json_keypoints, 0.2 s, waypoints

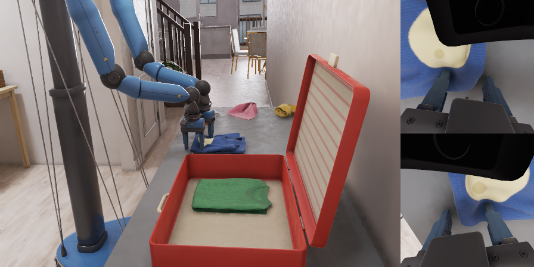R 440 -60 20, 1 0 -100, 100 -7 1, 58. L 471 66 25, 0 0 -100, -92 38 -1, 58. Base. Camera 653 -1492 574, -12 94 -32, 99 11 -4
{"right": {"points": [438.5, -59.6, 140.1, 401.0, -56.8, 19.7, 478.6, -62.3, 20.5]}, "left": {"points": [470.5, 66.1, 144.6, 435.2, 80.3, 24.4, 506.9, 50.7, 24.8]}, "base": [0.0, 0.0, 0.000]}

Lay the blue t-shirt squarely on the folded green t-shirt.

{"right": {"points": [442.6, -60.0, 137.9, 408.3, -57.7, 17.7, 477.9, -62.6, 18.0]}, "left": {"points": [474.4, 64.7, 142.3, 442.2, 78.0, 22.4, 506.5, 51.6, 22.3]}, "base": [0.1, 0.0, 0.000]}
